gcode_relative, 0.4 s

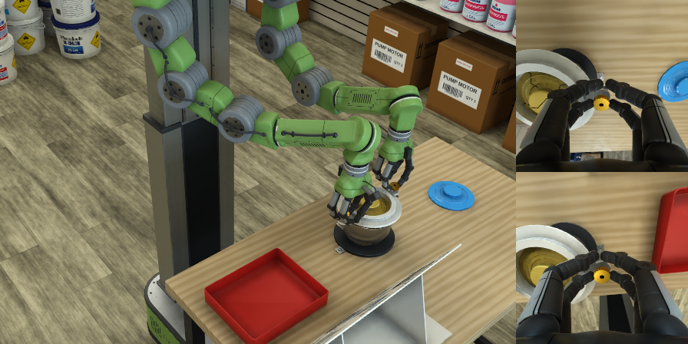R 538 40 978, 0 -1 -100, -10 -99 1, 1, tips 18 -11 143, 18 6 142, -18 18 146, -18 -19 146. L 506 240 978, 0 0 -100, 11 99 0, 2, tips 18 12 143, 18 -6 142, -18 -19 146, -18 18 146. Base. Camera 1319 -942 2049, -60 52 -60, 64 77 2

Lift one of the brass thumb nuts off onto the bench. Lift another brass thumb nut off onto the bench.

T1 G91 G1 X-1.2 Y9.1 Z2.1 A0.0 B0.1 C29.6 S0.0
T1 M100 (thumb) 0.0 14.1 -6.2
T1 M100 (index) 0.0 -19.6 -10.2
T1 M100 (middle) 0.0 -19.2 -10.0
T1 M100 (ring) 0.0 19.6 -9.1
T2 G91 G1 X1.2 Y-9.1 Z1.8 A-0.1 B0.1 C29.8 S0.0
T2 M100 (thumb) 0.0 -14.6 -5.9
T2 M100 (index) 0.0 20.0 -9.7
T2 M100 (middle) 0.0 19.8 -9.2
T2 M100 (ring) 0.0 -19.0 -10.0
